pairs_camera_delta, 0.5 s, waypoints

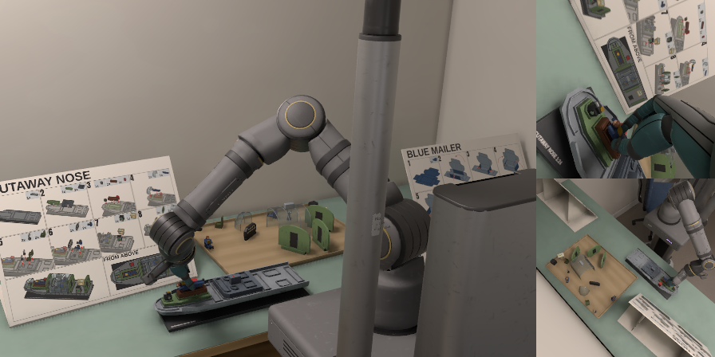R -167 221 1240, 34 80 50, -45 -33 83, 3, tips 12 29 104, 13 52 105, 6 37 56. Base. Camera 710, 2 -94 -34

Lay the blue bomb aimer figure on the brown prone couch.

position x=+1 y=+7 z=+4 rotation rx=+0.2 ry=+0.0 rz=+0.1 grip=-3 thumb thumb_x=+0 thumb_y=+5 thumb_z=-2 index index_x=+1 index_y=-4 index_z=-1 middle middle_x=+0 middle_y=+0 middle_z=+0 | base forward=+0 left=+0 turn_left=+0.0
